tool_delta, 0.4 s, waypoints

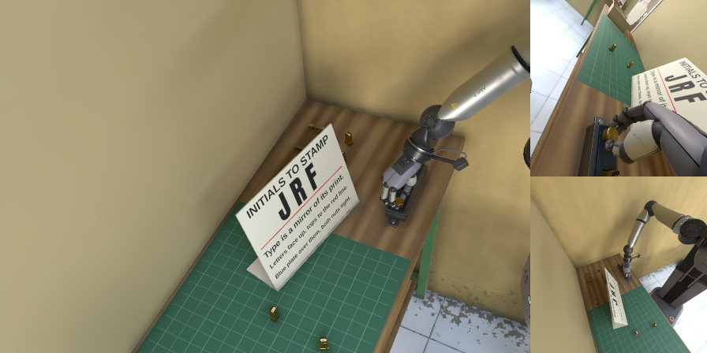R 168 976 769, 0 100 0, -88 0 -47, 14, tips 10 26 104, 21 52 105, 6 52 105, -9 36 46. Base. Camera 1023, -10 74 66, 99 13 0

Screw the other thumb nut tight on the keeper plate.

R500500498500500546486t510529487i496485494m498484491r500500500 B500500500
